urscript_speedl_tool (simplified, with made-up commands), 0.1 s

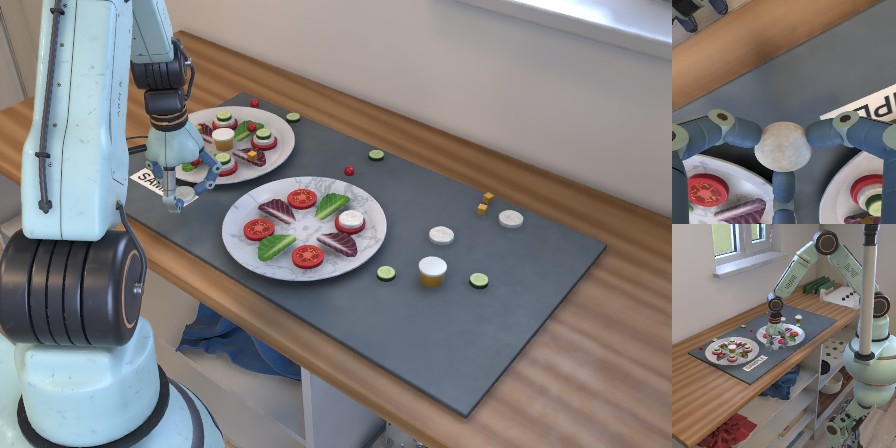R -273 769 1038, 0 100 1, 10 -1 99, 37, tips 0 -27 133, 23 13 132, -23 13 132. Base. Camera 829, -1 63 78, 100 2 0

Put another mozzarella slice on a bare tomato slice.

speedl(in_tool([-0.248, -0.058, -0.004, 0.00, 0.00, 0.00]), a=5)
rq_move(215)
set_thumb([0.000, 0.000, 0.000])
set_index([0.000, 0.000, 0.000])
set_middle([0.000, 0.000, 0.000])
set_base([0.000, 0.000, 0.00])
